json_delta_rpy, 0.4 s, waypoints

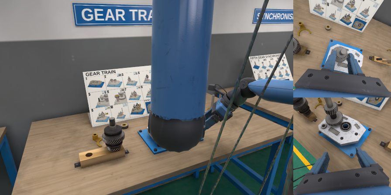R 337 -82 107, 45 46 -76, 71 -70 0, 85. L 426 62 189, 61 -3 -80, 10 -99 11, 37. Base. Camera -225 417 493, 86 -37 -35, -40 -92 -1

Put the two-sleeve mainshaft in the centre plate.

{"right": {"position": {"x": 0.2, "y": 0.1, "z": 0.0}}, "left": {"position": {"x": -9.6, "y": 27.9, "z": 16.3}, "rotation": {"roll": -27.3, "pitch": 10.4, "yaw": 29.7}, "grip": 0.46}}
